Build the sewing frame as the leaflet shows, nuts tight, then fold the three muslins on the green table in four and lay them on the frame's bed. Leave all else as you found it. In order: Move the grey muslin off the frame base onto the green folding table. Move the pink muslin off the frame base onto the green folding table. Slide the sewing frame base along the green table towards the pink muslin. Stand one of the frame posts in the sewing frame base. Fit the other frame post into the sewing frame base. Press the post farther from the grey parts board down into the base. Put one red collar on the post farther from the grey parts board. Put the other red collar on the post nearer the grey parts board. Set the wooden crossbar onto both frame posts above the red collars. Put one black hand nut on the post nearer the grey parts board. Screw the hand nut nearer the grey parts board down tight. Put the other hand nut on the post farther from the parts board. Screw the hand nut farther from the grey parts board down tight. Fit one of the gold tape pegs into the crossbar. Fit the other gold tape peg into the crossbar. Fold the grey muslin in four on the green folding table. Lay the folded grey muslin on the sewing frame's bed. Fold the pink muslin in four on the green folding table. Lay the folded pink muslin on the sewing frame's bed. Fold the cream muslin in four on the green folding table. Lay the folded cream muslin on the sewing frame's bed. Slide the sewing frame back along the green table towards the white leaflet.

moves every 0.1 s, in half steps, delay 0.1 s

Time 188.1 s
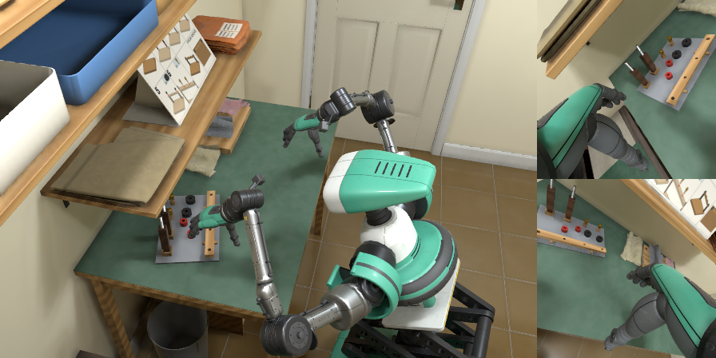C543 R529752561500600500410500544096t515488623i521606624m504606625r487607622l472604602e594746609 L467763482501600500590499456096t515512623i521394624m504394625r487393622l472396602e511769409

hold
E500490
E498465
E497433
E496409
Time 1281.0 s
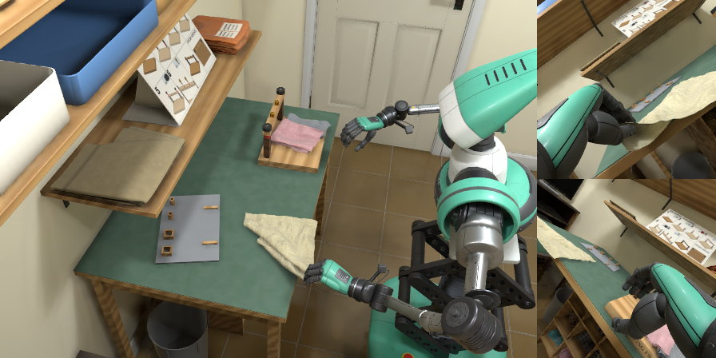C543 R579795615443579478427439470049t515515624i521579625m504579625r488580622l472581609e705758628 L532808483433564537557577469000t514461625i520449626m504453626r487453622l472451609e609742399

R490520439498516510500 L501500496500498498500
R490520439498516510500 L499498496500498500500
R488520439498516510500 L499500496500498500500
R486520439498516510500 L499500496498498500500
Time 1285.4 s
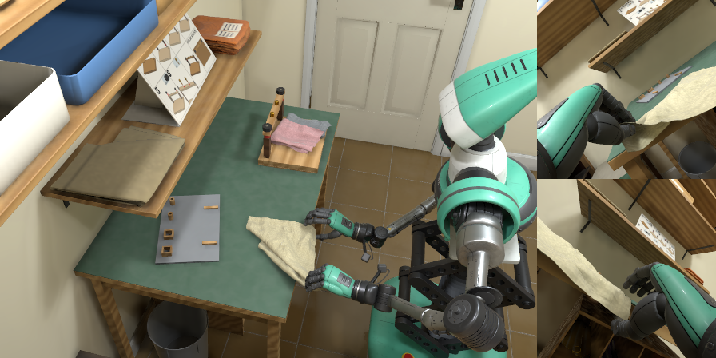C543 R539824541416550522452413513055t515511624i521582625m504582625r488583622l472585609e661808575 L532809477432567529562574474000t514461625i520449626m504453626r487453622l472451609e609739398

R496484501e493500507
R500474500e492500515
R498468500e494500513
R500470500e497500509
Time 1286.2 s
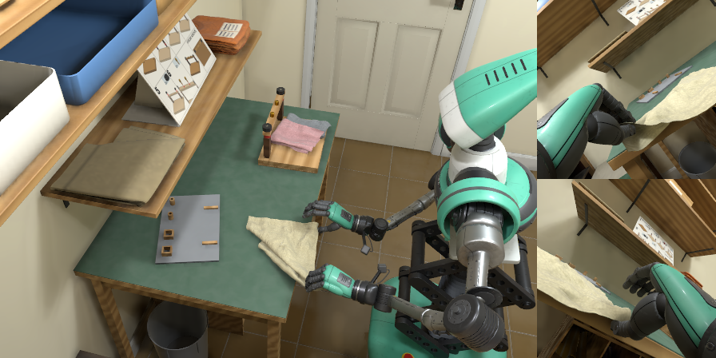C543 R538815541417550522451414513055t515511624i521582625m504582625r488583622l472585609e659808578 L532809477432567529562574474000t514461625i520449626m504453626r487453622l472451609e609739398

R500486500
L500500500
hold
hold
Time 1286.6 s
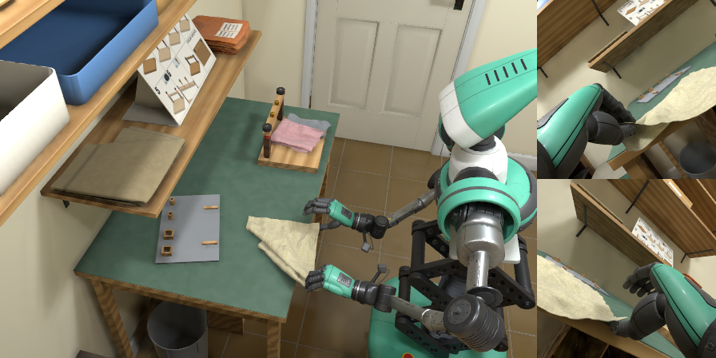C543 R538813541417550522451414513055t515511624i521582625m504582625r488583622l472585609e658808579 L532809477432567529562574474000t514461625i520449626m504453626r487453622l472451609e609739398

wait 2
Rt500504500i500497500m500497500r500497500l500497500
Rt500506500i500495500m500495500r500495500l500494500
Ri500495500m500495500r500495500
Rt500505500i500495500m500495500r500495500l500495500
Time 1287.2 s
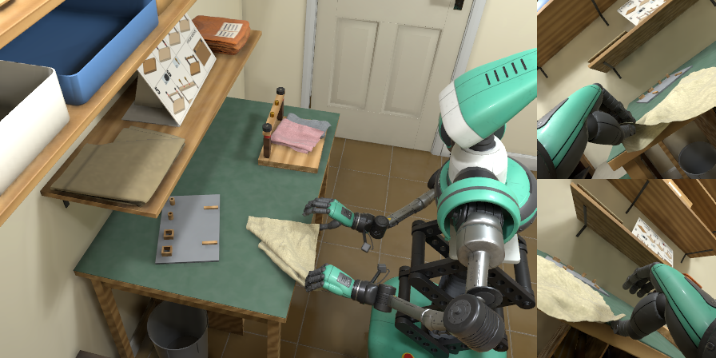C543 R538813541416550522451414513050t515514624i521579625m504580625r488580622l472582609e658808579 L532808477432567529562574474000t514461625i520449626m504453626r487453622l472451609e609739398

Rt500504500i500495500m500495500r500495500l500494500
Rt500504500i500495500m500495500r500495500l500494500
Rt500504500i500495500m500495500r500495500l500495500
Rt500504500i500495500m500495500r500495500l500495500
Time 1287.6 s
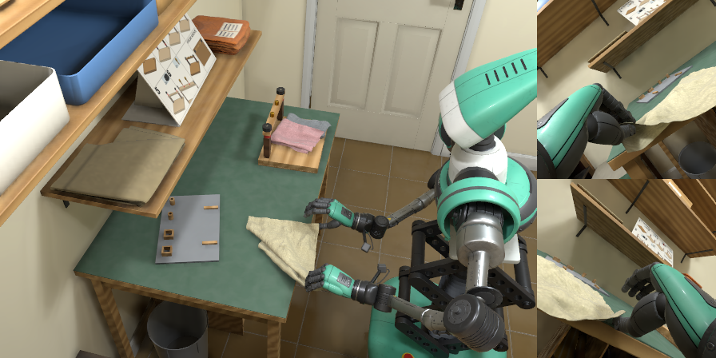C543 R538813541416550522451414513039t515519624i521573625m504573625r488574622l472574609e658808579 L532808477432567529562574474000t514461625i520449626m504453626r487453622l472451609e609739398

Rt500504500i500495500m500495500r500495500l500495500
Rt500504500i500495500m500495500r500495500l500495500
Rt500504500i500495500m500495500r500495500l500495500
Rt500505500i500495500m500495500r500495500l500495500
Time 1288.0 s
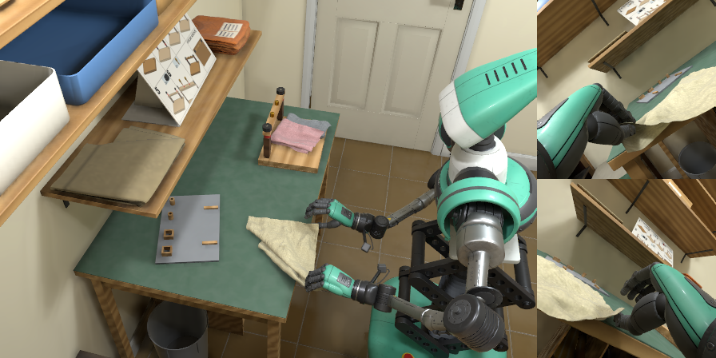C543 R538813541416550522451414513028t515524624i521567625m504567625r488568622l472568609e658808579 L532808477432567529562574474000t514461625i520449626m504453626r487453622l472451609e609739398

Rt500505500i500495500m500495500r500495500l501495500
Rt500505500i500495500m500495500r500495500l501495500
Rt500505500i500495500m500495500r500495500l500495500
Rt500505500i500495500m500495500r500495500l500495500
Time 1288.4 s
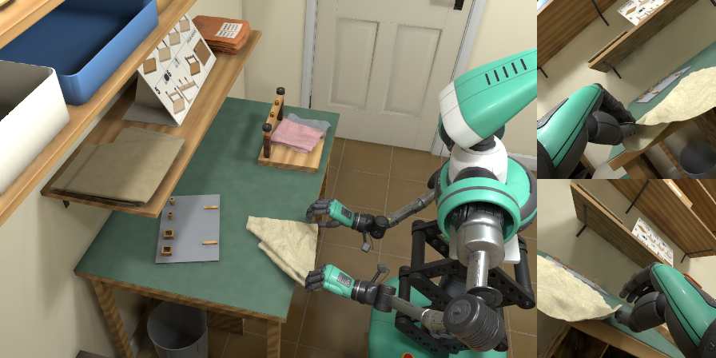C543 R538813541416550522451414513016t515530625i521561625m504561625r488562622l473562609e658808579 L532808477432567529562574474000t514461625i520449626m504453626r487453622l472451609e609739398

Rt500505500i500495500m500495500r500494500l500495500
Rt499505500i500494500m500495500r500494500l500495500
Rt499505500i500494500m500495500r500494500l500495500
Rt500505500i500494500m500495500r500494500l500495500
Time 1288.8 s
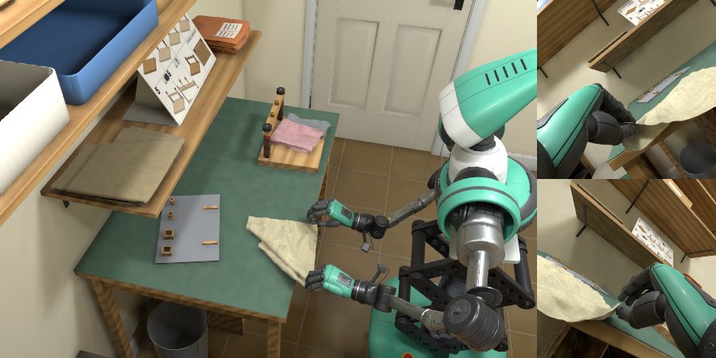C543 R538813541416550522451414513005t515535625i521555626m504555626r488555622l472556609e658808579 L532808477432567529562574474000t514461625i520449626m504453626r487453622l472451609e609739398

Rt500505500i500494499m500495500r500494500l500495500
Rt500506500m500494500l500496500
Rt500506500i500496499
R502500500t500507499
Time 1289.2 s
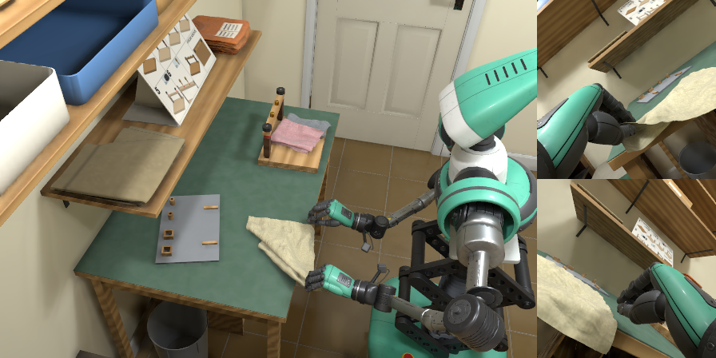C543 R538813541416550522451414513000t515539625i521550626m504549626r488548622l472550609e658808579 L532808477432567529562574474000t514461625i520449626m504453626r487453622l472451609e609739398

R502502500t500503499i499500500m500502499r500503500l501503500
R502504500
R502504500m500502499l500503500
R504504499t501504499
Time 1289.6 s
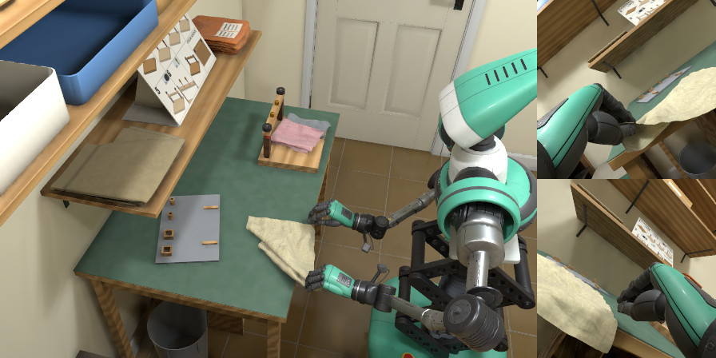C543 R538813541416550522451414513000t514541625i521551626m504550626r488549622l473551609e658808579 L532808477432567529562574474000t514461625i520449626m504453626r487453622l472451609e609739398

R504504499t501504499i500498499
R504504499
R502504500t501504499
R502504500i500497499
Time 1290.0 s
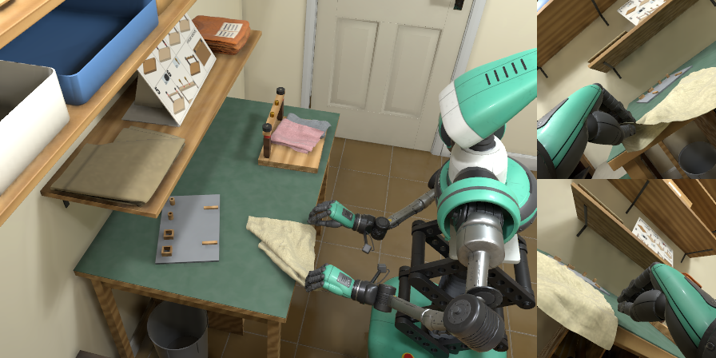C543 R539814541416550522451414513000t514542625i521552626m504551625r488550622l472553609e659808579 L532808477432567529562574474000t514461625i520449626m504453626r487453622l472451609e609739398

R502504500t501505498m500499499
R504504499
hold
R504502499
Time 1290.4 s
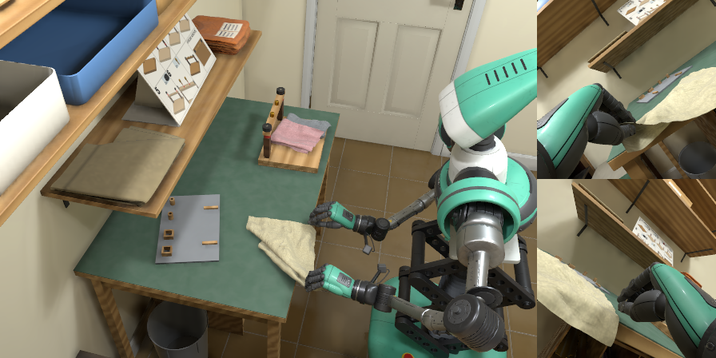C543 R539815541416550522451414513000t515542625i521552626m504551625r488550622l472553609e659808580 L532808477432567529562574474000t514461625i520449626m504453626r487453622l472451609e609739398

R504504499t501505499i500496499
hold
R502504500
R502504500t501503499i499497499m500499500
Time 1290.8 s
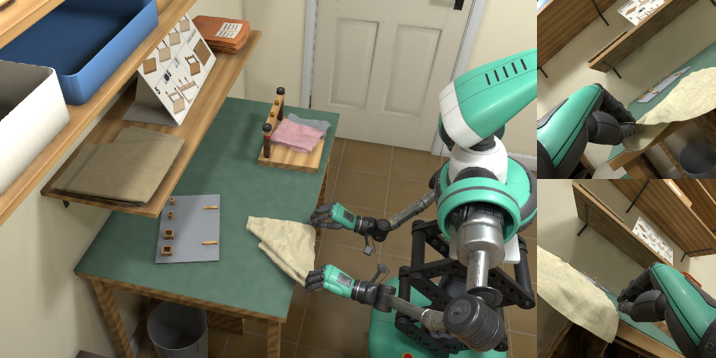C543 R540816541416550522451414513000t515542625i522552626m504550625r488550622l472553609e659808580 L532808477432567529562574474000t514461625i520449626m504453626r487453622l472451609e609739398

R504504499
R504504499
R502504500
Rt501504499
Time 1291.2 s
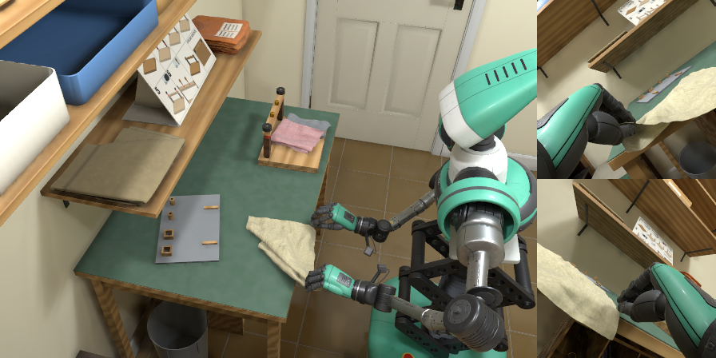C543 R540817541416550522452413513000t514541625i521551626m504550625r488550622l472553609e660808580 L532808477432567529562574474000t514461625i520449626m504453626r487453622l472451609e609739398

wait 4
Rt501503499i500499499
hold
hold
hold
R502500500t501504498
hold
hold
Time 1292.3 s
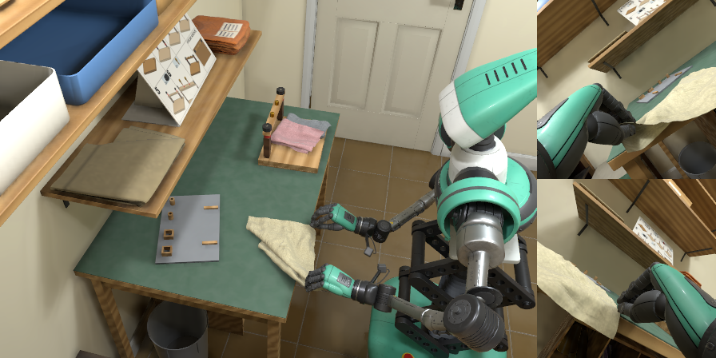C543 R541817541416550522451414513000t514540625i521549625m504550625r488550622l472553609e660808580 L532808477432567529562574474000t514461625i520449626m504453626r487453622l472451609e609739398

Rt501506499
Rt501506499
hold
Rt501504498i501501500
hold
Ri501502500
hold
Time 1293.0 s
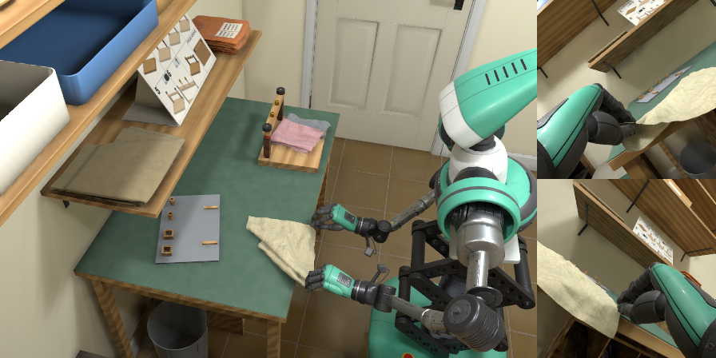C543 R541817541416550522451414513000t514540624i521549625m504550625r488550622l472553609e660808580 L532808477432567529562574474000t514461625i520449626m504453626r487453622l472451609e609739398

Rt500505499i500501500
hold
hold
Rt501504499i500502500
Rt501503499
hold
hold
hold
Rt500504499
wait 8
R504498499t501501499i501504501m500502500r500503500l500502500
R510498496t500489501i502515503m500509501r500509500l497512502
R515498494t500475500i501529502m500526501r499527501l499524501
R521498493t500471500i501530501m500530501r500529500l500526500
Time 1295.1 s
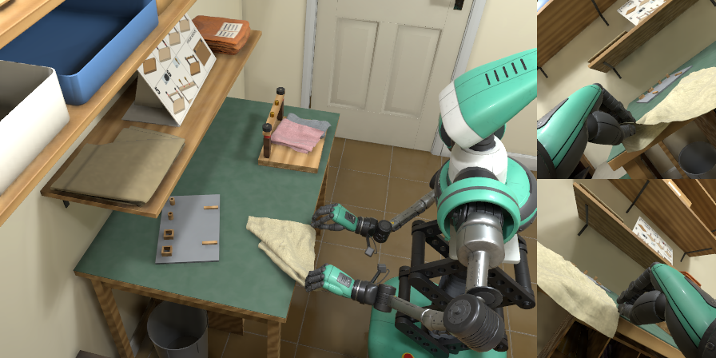C543 R541817540416550522451414513000t514538625i522551626m504552625r488553622l472556610e660808580 L532808477432567529562574474000t514461625i520449626m504453626r487453622l472451609e609739398

R523498492t501479499i499523498m500521500r500521499l502519499
R525498490t501490499i499511497m500511499r501510499l502511498
R523498490l501505499
R519500491
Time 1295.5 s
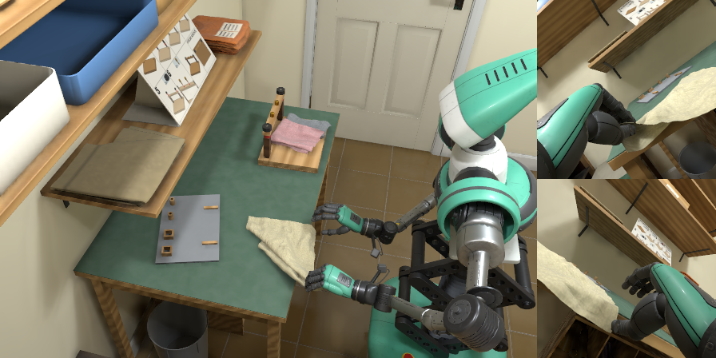C543 R546817539416550522451414513055t514511624i522582626m504581626r487581622l472583610e663807580 L532808477432567529562574474000t514461625i520449626m504453626r487453622l472451609e609739398

R515502492
R511508492t500501500i499499500
R507518493
R505526493
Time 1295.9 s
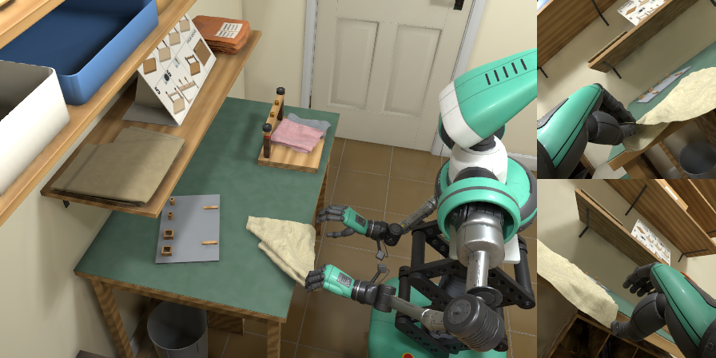C543 R549817537416550522451413513058t515510624i521583625m504583625r488583622l472585609e665807580 L532808477432567529562574474000t514461625i520449626m504453626r487453622l472451609e609739398

R501526496
R495524497
R486520498
R480516499
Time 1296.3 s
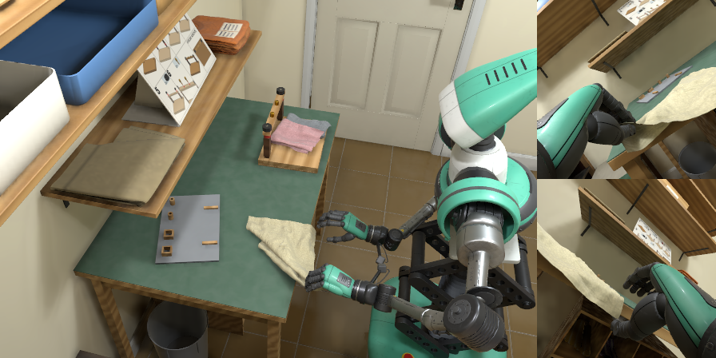C543 R550823536416550522452413513056t515511624i521582625m504583625r488583622l472585609e664807579 L532808477432567529562574474000t514461625i520449626m504453626r487453622l472451609e609739398

R474512502
R475508506
R471502509
R471498509
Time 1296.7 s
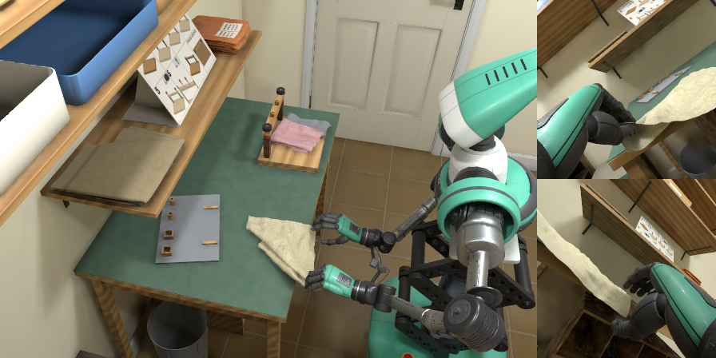C543 R545825536416550522452413513056t515511624i521582625m504583625r488583622l472585609e660808578 L532808477432567529562574474000t514461625i520449626m504453626r487453622l472451609e609739398

R469498507
R473500506
R481498505
R490494504
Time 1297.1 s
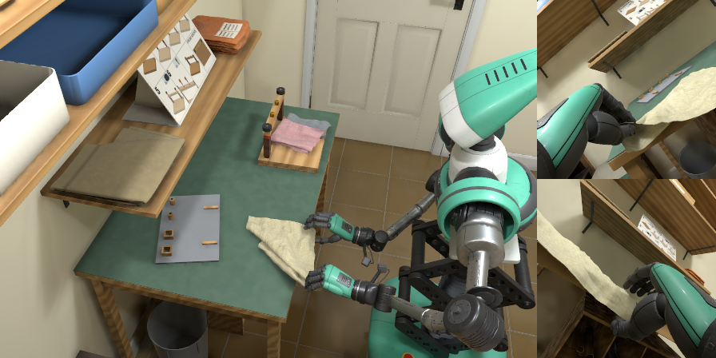C543 R538825538416550522452413513056t515511624i521582625m504583625r488583622l472585609e656808578 L532808477432567529562574474000t514461625i520449626m504453626r487453622l472451609e609739398

R496486501
R498476500
R498470500
R500468502
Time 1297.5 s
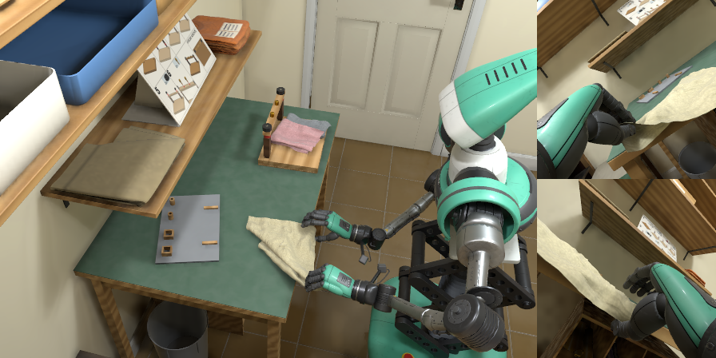C543 R537823538416550522451413513056t515511624i521582625m504583625r488583622l472585609e655808577 L532808477432567529562574474000t514461625i520449626m504453626r487453622l472451609e609739398

R500470502
R500474500
R500478500
R500482500
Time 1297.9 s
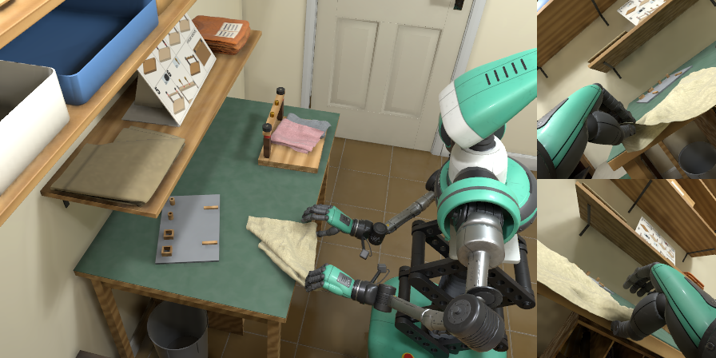C543 R537817538417550522451414513056t515511624i521582625m504583625r488583622l472585609e656808577 L532808477432567529562574474000t514461625i520449626m504453626r487453622l472451609e609739398

R500484500
R500488500
hold
hold
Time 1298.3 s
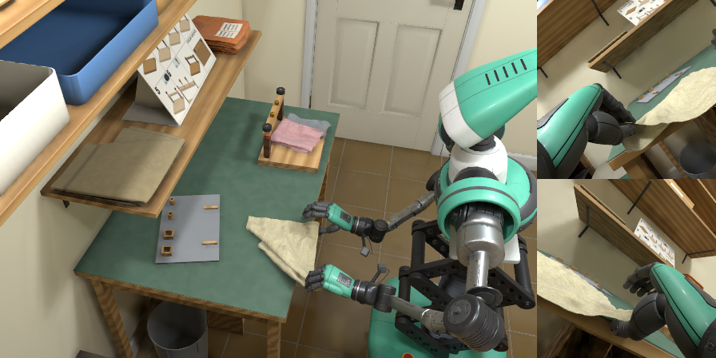C543 R537814538416550522451414513056t515511624i521582625m504583625r488583622l472585609e656808577 L532808477432567529562574474000t514461625i520449626m504453626r487453622l472451609e609739398

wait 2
R502502500t500505500i500495500m500495500r500495500l500495500
R504506499
R504506499t500505500i500495500m500495500r500495500l500495500
R504506499t500504500i500495500m500495500r500495500l500495500
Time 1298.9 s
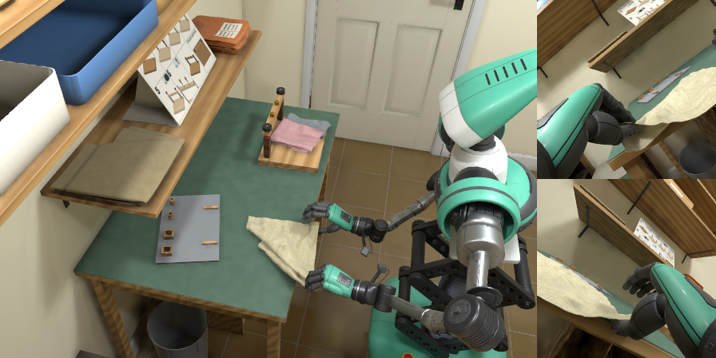C543 R537814538416550522451414513050t515514624i521579625m504579625r488579622l472581609e657808577 L532808477432567529562574474000t514461625i520449626m504453626r487453622l472451609e609739398

R504504499t500504500i500495500m500495500r500494500l500495500
R504506499t500504500i500495500m500495500r500494499l500495500
Rt500504500i500495500m500495500r500494499l500495500
R504506499t500504500i500495500m500495500r500494500l500495500
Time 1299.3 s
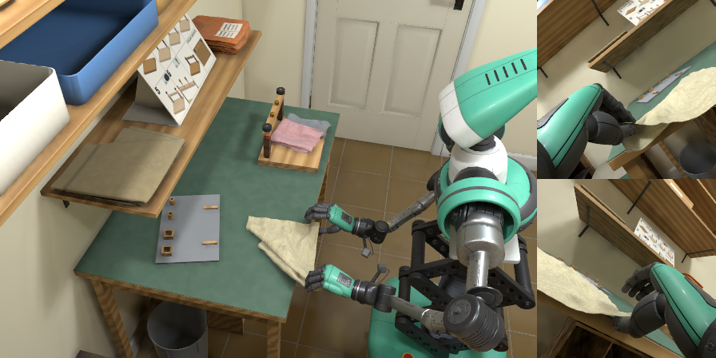C543 R538815538416550522452413513039t515519624i521573625m504573625r488573622l472575609e657808577 L532808477432567529562574474000t514461625i520449626m504453626r487453622l472451609e609739398

Rt500504500i500495500m500495500l500495500
R504506497t500504500i500495500m500495500r500496500l500495500
R504504497t500504500i500495500m500495500r500495500l501495500
R504504499t500504500i500495500m500495500r500495500l501495500
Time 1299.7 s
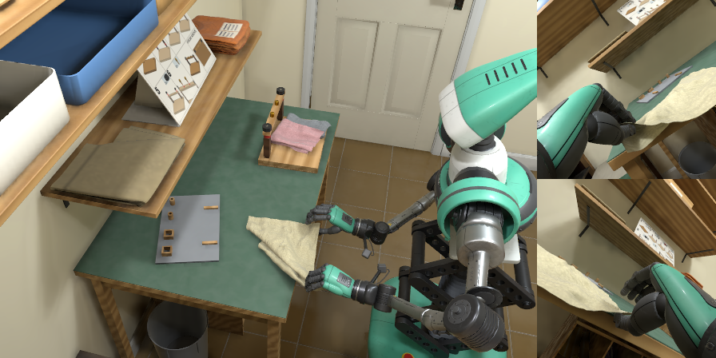C543 R538816538416550522451413513029t515523624i521567625m504567625r488567622l472569609e657808577 L532808477432567529562574474000t514461625i520449626m504453626r487453622l472451609e609739398

R504504499t500504500i500495500m500495500r500495500l500495500
R502506500t500505500i500495500m500495500r500495500l500495500
R502506500t500505500i500495500m500495500r500495500l500495500
R504504499t500505500i500495500m500495500r500495500l500495500
